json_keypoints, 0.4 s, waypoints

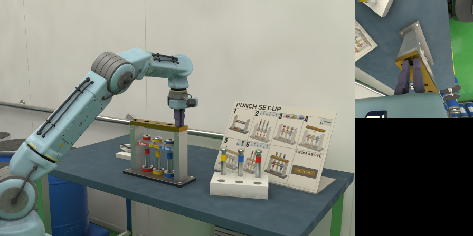R 645 -104 225, 0 0 -100, -97 23 0, 8. Base. Camera -463 -901 497, 80 58 -18, 59 -81 0
{"arm": {"points": [645.1, -104.7, 345.2, 659.2, -107.4, 225.2, 631.7, -100.8, 225.1]}, "base": [0.0, 0.0, 0.000]}

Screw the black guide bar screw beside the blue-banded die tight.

{"arm": {"points": [647.4, -101.9, 345.1, 651.9, -110.7, 225.1, 642.3, -93.2, 225.1]}}
